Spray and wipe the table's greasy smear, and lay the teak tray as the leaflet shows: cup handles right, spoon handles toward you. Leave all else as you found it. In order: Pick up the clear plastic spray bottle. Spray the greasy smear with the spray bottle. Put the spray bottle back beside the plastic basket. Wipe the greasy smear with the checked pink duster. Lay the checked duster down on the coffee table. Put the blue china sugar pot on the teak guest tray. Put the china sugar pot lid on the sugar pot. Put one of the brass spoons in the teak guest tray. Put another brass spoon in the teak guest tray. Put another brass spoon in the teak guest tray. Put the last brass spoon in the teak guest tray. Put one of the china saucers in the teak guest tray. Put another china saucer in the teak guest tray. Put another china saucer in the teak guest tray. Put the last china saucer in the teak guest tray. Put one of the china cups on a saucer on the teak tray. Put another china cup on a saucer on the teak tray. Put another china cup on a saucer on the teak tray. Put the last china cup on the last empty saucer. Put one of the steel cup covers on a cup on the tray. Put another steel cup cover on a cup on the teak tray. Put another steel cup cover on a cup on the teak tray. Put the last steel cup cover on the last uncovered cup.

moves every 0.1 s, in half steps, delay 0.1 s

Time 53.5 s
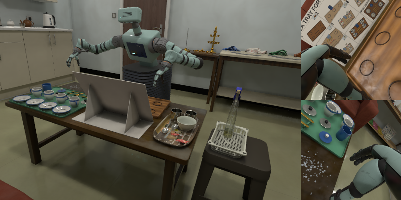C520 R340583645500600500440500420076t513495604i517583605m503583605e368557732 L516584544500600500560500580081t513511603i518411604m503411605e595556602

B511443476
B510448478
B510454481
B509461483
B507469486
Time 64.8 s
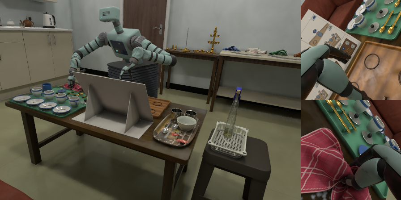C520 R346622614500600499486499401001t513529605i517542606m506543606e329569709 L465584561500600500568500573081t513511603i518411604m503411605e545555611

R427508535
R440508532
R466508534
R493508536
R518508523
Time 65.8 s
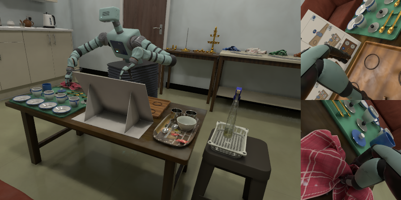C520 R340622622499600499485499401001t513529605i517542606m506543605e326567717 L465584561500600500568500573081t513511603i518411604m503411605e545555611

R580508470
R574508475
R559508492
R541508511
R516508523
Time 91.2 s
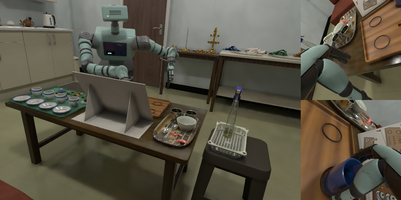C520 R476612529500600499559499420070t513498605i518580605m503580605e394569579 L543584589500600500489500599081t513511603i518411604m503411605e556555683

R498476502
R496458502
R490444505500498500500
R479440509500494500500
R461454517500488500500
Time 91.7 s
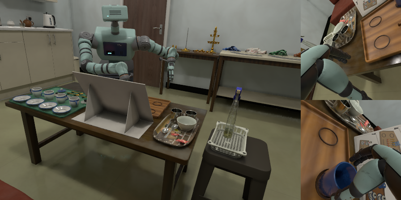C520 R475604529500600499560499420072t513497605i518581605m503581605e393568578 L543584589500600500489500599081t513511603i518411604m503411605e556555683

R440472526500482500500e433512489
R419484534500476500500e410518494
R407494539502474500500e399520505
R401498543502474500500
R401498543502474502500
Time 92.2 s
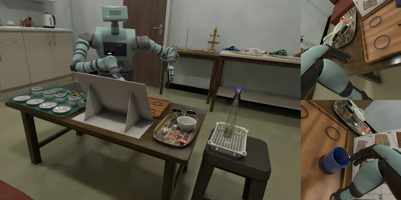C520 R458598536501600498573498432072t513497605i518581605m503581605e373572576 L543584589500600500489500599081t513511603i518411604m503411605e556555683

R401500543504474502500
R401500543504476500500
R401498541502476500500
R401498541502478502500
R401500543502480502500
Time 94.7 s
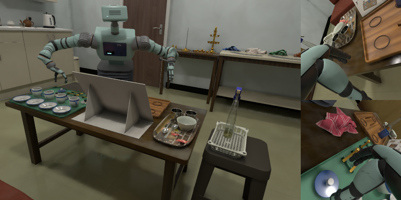C520 R338605589500600500599500485072t513497605i518581605m503581605e298547659 L543584589500600500489500599081t513511603i518411604m503411605e557555683

hold
hold
hold
hold
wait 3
R502516500t500505500i500494500m500494500
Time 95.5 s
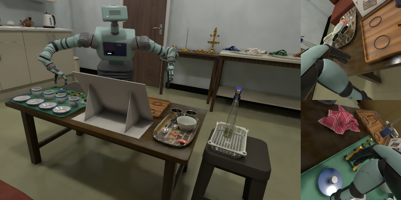C520 R337607589500600500599500485072t513497605i518581605m503581605e298548659 L543584589500600500489500599081t513511603i518411604m503411605e557555683

R504534500t500511500i500488500m500489500
R502540502t500512500i500488500m500488500
R500540502t500511500i500488500m500488500
R500532502t500511500i500495500m500493500
R500520502t500503500i500495500m500495500
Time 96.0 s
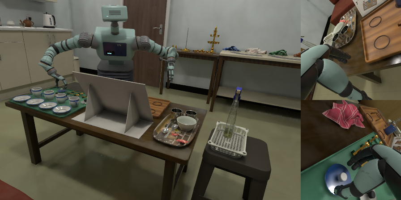C520 R338617589500600501599500485043t513511605i517566605m503567605e299553658 L543584589500600500489500599081t513511603i518411604m503411605e557555683

R500508502t500503500i500496500m500496500
Rt500500499i500499500m500499500
Rt500506499i500497499m500498499
Rt499500500i500499500m500499500
Rt500504500i500497500m500498500
Ri500497500m500496500
Rt500504500i500496500m500495500
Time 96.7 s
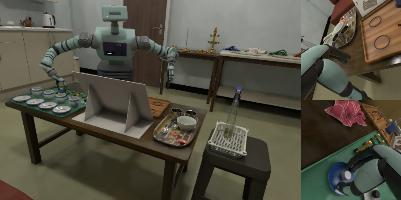C520 R338619589500600500599500485033t513516604i517561605m503562605e300555658 L543584589500600500489500599081t513511603i518411604m503411605e557555683

Rt500504500i500496500m500495500
Ri500496500m500495500
Rt500504500i500496500m500495500
Ri500496500m500495500
Rt500504500i500496500m500495500
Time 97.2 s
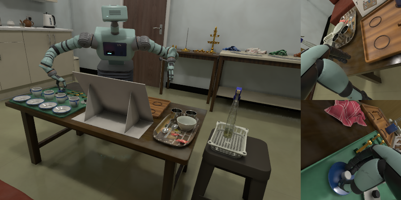C520 R338619589500600500599500485020t513522604i517555605m503554605e300555658 L543584589500600500489500599081t513511603i518411604m503411605e557555683

Rt500504500i500496500m500495500
Rt500504500i500496500m500495500
Rt500504500i500496500m500495500
Rt500502499i500499499m500499499
Rt500509497i500495498m500498498
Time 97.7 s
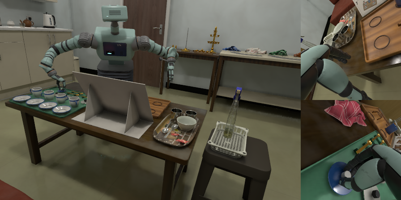C520 R338619589500600500599500485011t513526605i517550606m503547606e300555658 L543584589500600500489500599081t513511603i518411604m503411605e557555683

Rt501515495i500492497m501497498
R500494502t501516495i500491497m501495498
R502476502i499490496
R502456500m500494497
R504432500t501509497i499493498m500495498
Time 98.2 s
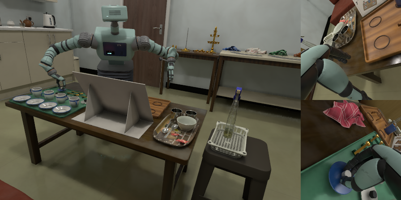C520 R338616589500600500599500485008t513528604i518550605m504548605e300554658 L543584589500600500489500599081t513511603i518411604m503411605e557555683

R508416497t501510497
R525424490t501512496i500491497
R545440483t501514495i499490496
R568462473500502498500t501515495m500495497
R587480464
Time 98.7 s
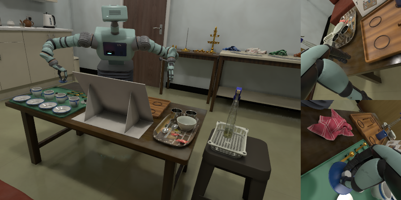C520 R345598586499600500599501485008t513528604i518549605m504548605e296543655 L543584589500600500489500599081t513511603i518411604m503411605e557555683

R597490459498504498500e501494406
R599494459498504500500e507494396
R599496459498506498500e516496391
R599496459498508498500e524516395
R599494459498510498500e535548404
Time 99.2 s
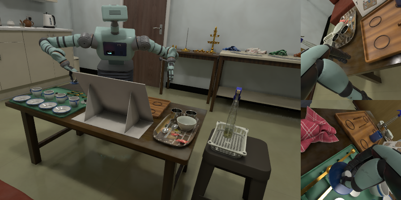C520 R372597574499600501598501480008t513528604i517550605m503547605e297540629 L543584589500600500489500599081t513511603i518411604m503411605e557555683

R599496459498510498500e546570411
R601496459498512498500e560578412
R603494457498514498500e570574415
R603494457498514498500e580566417
R601496459498514498500
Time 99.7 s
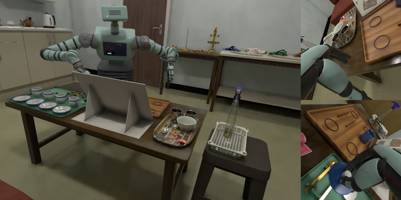C520 R399596562500600501595501469008t513528604i517550605m503547605e310556604 L543584589500600500489500599081t513511603i518411604m503411605e557555683

R601498459498516498500
R601496459498518500500
R601496459498520500500
R601496459498520500500
R601496459498522498500
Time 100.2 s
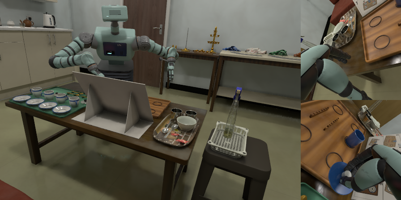C520 R426597550499600501589501454008t513528604i517550605m503547605e335566585 L543584589500600500489500599081t513511603i518411604m503411605e557555683

R601496459498524498500
R601496461498524500500
R601496461496524500500
R601496459496528500500
R599496461498528498500
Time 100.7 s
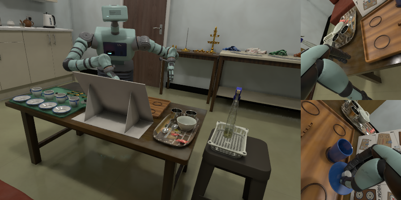C520 R454597538499600501576501435008t513528604i517550605m503547605e364568574 L543584589500600500489500599081t513511603i518411604m503411605e557555683

R591496464498526498500
R578496469496524500500
R558496478496518500500
R537496489498512500500
R518496495
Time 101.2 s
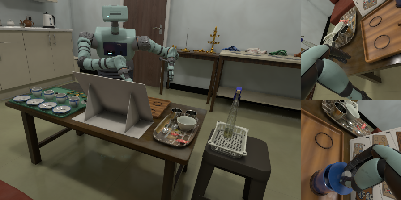C520 R474596528500600501561501420008t513528604i517549605m503547605e390563573 L543584589500600500489500599081t513511603i518411604m503411605e557555683

hold
Ri500490496m500496499
hold
hold
Rt500510497i500493498m501497499
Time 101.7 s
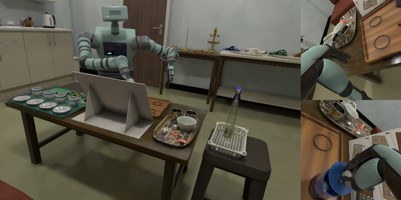C520 R476596528500600500559501420008t513528604i518549605m503547605e393562574 L543584589500600500489500599081t513511603i518411604m503411605e557555683

hold
R498496504
hold
hold
hold
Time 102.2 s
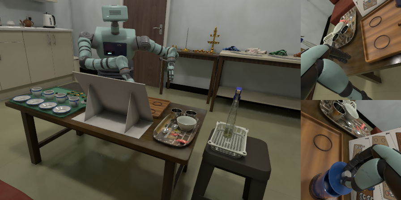C520 R476596528500600500560500420009t513527604i518550605m504548606e393562574 L543584589500600500489500599081t513511603i518411604m503411605e557555683

R494506502494500498500
R490516503492500495500
R492522503494500498500
R496524502
R498518502498500500500
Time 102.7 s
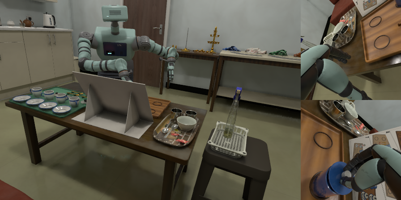C520 R475601528501600496560496420009t513527604i518549605m504548606e391565575 L543584589500600500489500599081t513511603i518411604m503411605e557555683

R498512502t502510497
R498506502
hold
Rt502512496i499492497m500496498
Rt502513496i499491497m500495498
Rt502511497i499493497m500496498
Rt500503499i500498499m500499499
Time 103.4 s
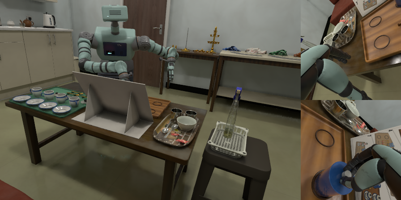C520 R475604528502600496560496420009t513527604i518550605m503548605e391566575 L543584589500600500489500599081t513511603i518411604m503411605e557555683

Rt500499500i500501500m500501500
Rt500498500i500501500m500502500
Rt500498500i500502500m500502500
Rt500497500i500502500m500503500
Rt500493500i500506500m500507500
Rt500487500i500510500m500512500
Rt500486501i500508500
Rt500487501
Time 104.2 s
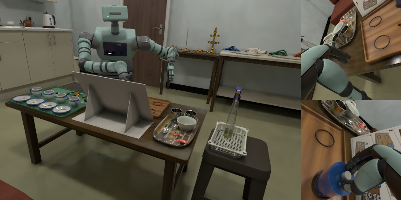C520 R475604528501600496560496420027t513520604i518559605m503559605e391566575 L543584589500600500489500599081t513511603i518411604m503411605e557555683

Rt500491500
Rt500493500
R498496502t500496500
R496478502t500502501i500499500m500499500
R494460504t500511499i499495499m500497499
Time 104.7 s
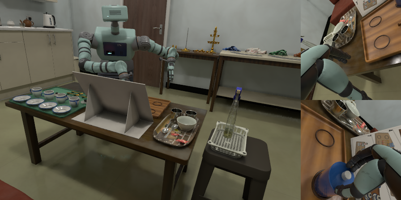C520 R475603528501600496559496420040t513509604i518561605m503562605e391566575 L543584589500600500489500599081t513511603i518411604m503411605e557555683

R487456507500492500500t501518498i499491499m500495499
R477464510500482500500t500502500i500502500m500501500
R467476514500474500500t500497501
R459488515502468500500
R453494517502466500500
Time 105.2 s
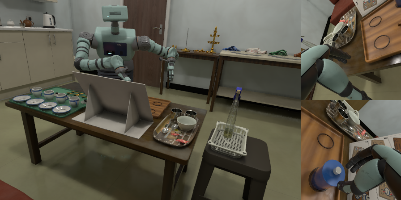C520 R469595531502600496571495430031t513518604i518561605m503561605e384565573 L543584589500600500489500599081t513511603i518411604m503411605e557555683

R451496519502464500500
R451498519502462500500
R451498517502462500500
R451498519502462500500
R451498519502462502500
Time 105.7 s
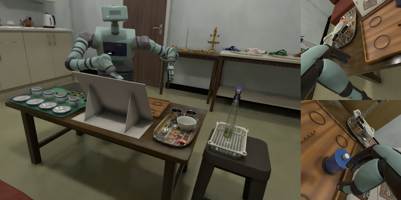C520 R456595535503600497591496458033t513517605i518562605m503562605e368566573 L543584589500600500489500599081t513511603i518411604m503411605e557555684

R451498519502464502500
R453496519502464500500
R451498519502462500500
R451498517502462500500
R451498517502462502500
